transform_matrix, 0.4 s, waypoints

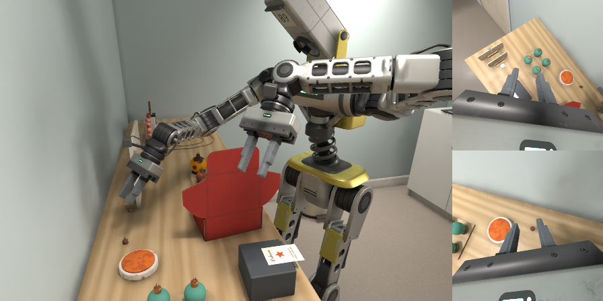R 671 -171 149, 68 6 -74, 8 -100 0, 35. L 531 203 331, 62 17 -77, 26 -97 0, 36. Base. Camera 909 612 585, -56 -74 -36, -79 61 -1
right matrix: 0.733 0.085 0.675 0.671 0.061 -0.996 0.059 -0.171 0.678 -0.002 -0.735 0.149; gripper: 0.035
left matrix: 0.741 0.260 0.619 0.531 0.198 -0.966 0.167 0.203 0.642 -0.001 -0.767 0.331; gripper: 0.036
base: 0.000 0.000 0.000

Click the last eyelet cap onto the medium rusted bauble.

right matrix: 0.729 0.084 0.679 0.678 0.065 -0.996 0.053 -0.168 0.682 0.006 -0.732 0.047
left matrix: 0.741 0.259 0.619 0.531 0.198 -0.966 0.167 0.203 0.642 -0.001 -0.767 0.331
